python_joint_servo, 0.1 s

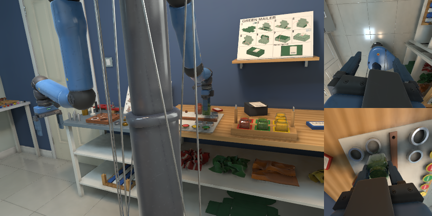R joints 43 24 61 0 -84 92, 439 -552 884, 0 1 -100, -70 72 0, 55. L joints 31 -7 111 0 -104 0, 346 375 945, 0 0 -100, 52 -86 0, 94. Torso joints 830. Base. Camera -803 215 1284, 91 -33 -26, -36 -93 -7
right.servo_j([0.758, 0.411, 1.061, 0.007, -1.473, 1.612])
right.gripper.move(0.055)
left.servo_j([0.543, -0.124, 1.934, 0.001, -1.810, -0.001])
left.gripper.move(0.094)
torso.move(0.830)
base.move(0.000, 0.000, 0.000)

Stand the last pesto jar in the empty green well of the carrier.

right.servo_j([0.842, 0.363, 1.192, 0.007, -1.558, 1.530])
right.gripper.move(0.050)
left.servo_j([0.543, -0.125, 1.935, 0.001, -1.810, -0.001])
